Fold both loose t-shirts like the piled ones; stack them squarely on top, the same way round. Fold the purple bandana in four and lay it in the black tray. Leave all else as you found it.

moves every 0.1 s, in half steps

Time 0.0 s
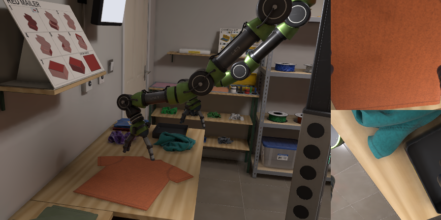C515 R549640685500600500416500555126t500425646i512574647m488574647e608554660 L479640565500600500584500445126t500575645i512426647m488426647e544554556

R504498500 L504498500
B500500505
B500500516
B500500532
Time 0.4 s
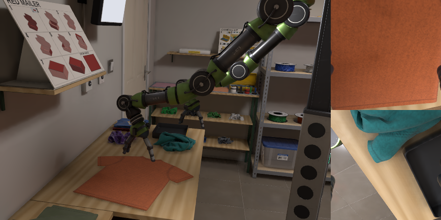C515 R546640682500600500415500552126t500425646i512574647m488574647e607554659 L480640560500600500585500448126t500575645i512426647m488426647e544554554

B500500547
B500500559
B500500567
B500500570
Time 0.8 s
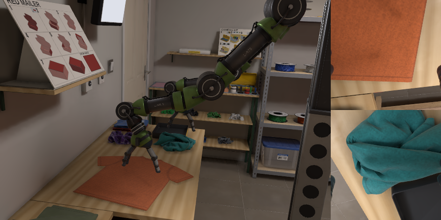C515 R529640661500600500407500536126t500425646i512574647m488574647e594554651 L486640530500600500593500464126t500575645i512426647m488426647e550554537

B500500569
B500500564
B500500556
B500500544
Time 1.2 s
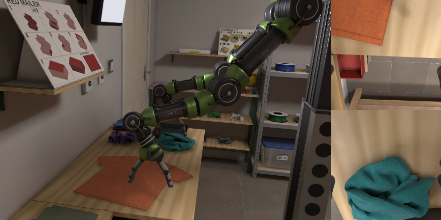C515 R516639638500600500402500518126t500425646i512574647m488574647e581554639 L497640501500600500598500482126t500575645i512426647m488426647e559554519

B500500528
B500501512
B502506502
L502496502 B506515499
